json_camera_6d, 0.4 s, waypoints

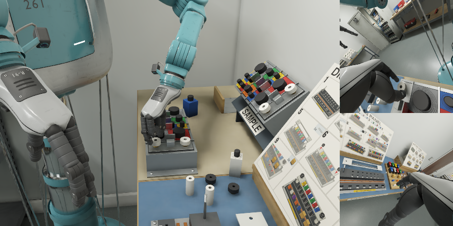R -145 75 378, 1 89 46, 77 29 -57, 96, tips 15 -12 123, 21 106 124, 4 106 125. L -39 62 779, 1 88 47, 55 -40 73, 16, tips 15 -25 124, 15 -69 125, 7 -43 68. Base. Camera 512, -1 -89 -46
{"right": {"position": [-0.145, 0.075, 0.378], "rotation": [0.641, -0.361, 0.678, 0.768, 0.289, -0.572], "gripper": 0.096, "thumb": [0.015, -0.012, 0.123], "index": [0.021, 0.106, 0.124], "middle": [0.004, 0.106, 0.125]}, "left": {"position": [-0.039, 0.062, 0.779], "rotation": [-0.834, -0.250, 0.493, 0.552, -0.397, 0.733], "gripper": 0.016, "thumb": [0.015, -0.025, 0.124], "index": [0.015, -0.069, 0.125], "middle": [0.007, -0.043, 0.068]}, "base": [0.000, 0.000, 0.000]}

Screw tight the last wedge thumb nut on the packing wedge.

{"right": {"position": [-0.145, 0.075, 0.379], "rotation": [0.641, -0.360, 0.678, 0.767, 0.289, -0.572], "gripper": 0.096, "thumb": [0.015, -0.012, 0.123], "index": [0.021, 0.106, 0.124], "middle": [0.004, 0.106, 0.125]}, "left": {"position": [-0.039, 0.062, 0.780], "rotation": [-0.979, 0.097, -0.178, -0.202, -0.457, 0.866], "gripper": 0.017, "thumb": [0.015, -0.025, 0.124], "index": [0.015, -0.069, 0.125], "middle": [0.006, -0.043, 0.072]}, "base": [0.000, 0.000, 0.000]}
